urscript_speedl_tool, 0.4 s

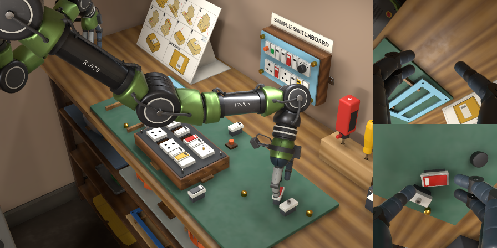R 194 929 992, 0 100 0, 39 0 92, 54, tips 0 -36 146, 12 34 146, -12 35 146. L -377 840 1644, 0 100 0, 23 0 97, 56, tips 0 37 146, 12 -36 146, -12 -36 147. Base. Camera 1006, -3 59 81, 100 6 0

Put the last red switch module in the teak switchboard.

speedl(in_tool([0.003, 0.000, 0.056, -0.01, -0.01, 0.02]), a=5) # right
rq_move(147) # right
set_thumb([0.000, 0.000, 0.000]) # right
set_index([0.000, 0.000, 0.000]) # right
set_middle([0.000, 0.000, 0.000]) # right
speedl(in_tool([0.000, 0.000, 0.000, 0.00, 0.00, 0.00]), a=5) # left
rq_move(141) # left
set_thumb([0.000, 0.000, 0.000]) # left
set_index([0.000, 0.000, 0.000]) # left
set_middle([0.000, 0.000, 0.000]) # left
set_base([0.000, 0.000, 0.000])
